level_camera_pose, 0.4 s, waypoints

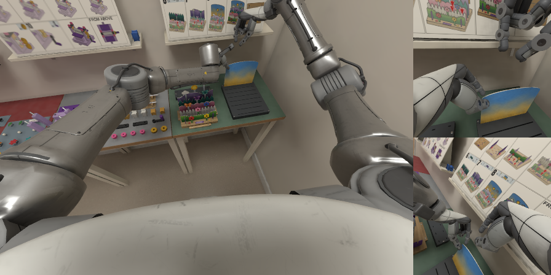R 149 327 711, -23 97 7, -69 -21 70, 4, tips 16 36 134, 17 65 135, 7 47 80, -11 43 71. L 111 455 724, 57 78 24, 27 10 -96, 4, tips 16 -36 134, 17 -65 136, 7 -47 80, -11 -44 71. Base. Camera 620, 0 86 50, 100 0 0
R537582428477597507431479570004t500500500i500500500m500500500r500500500 L528614431557578524527510404004t500500500i500500500m500500500r500500500 B500500500

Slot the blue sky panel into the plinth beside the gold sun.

R538582428477597506431479570005 L531618431557578524527510404005t500500499i500499500m500501499
